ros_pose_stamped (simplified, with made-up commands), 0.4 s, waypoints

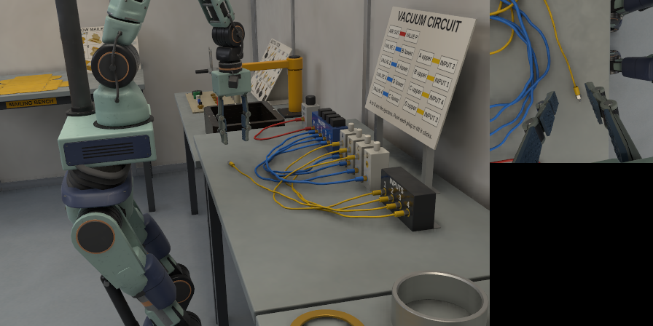R 326 103 103, 0 -1 -100, -98 -18 0, 49. Base. Camera 92 -1393 564, 16 93 -34, 98 -19 -5
pose: {position: {x: 0.3259, y: 0.1026, z: 0.1033}, orientation: {x: 0.767, y: -0.641, z: 0.005, w: 0.004}}
gripper: {position: 0.0495}
base: {forward: 0.0000, left: 0.0000, turn_left: 0.000}

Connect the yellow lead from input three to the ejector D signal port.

pose: {position: {x: 0.3158, y: 0.1259, z: 0.0911}, orientation: {x: 0.770, y: -0.638, z: 0.001, w: 0.000}}
gripper: {position: 0.0485}
base: {forward: -0.0002, left: 0.0003, turn_left: 0.000}
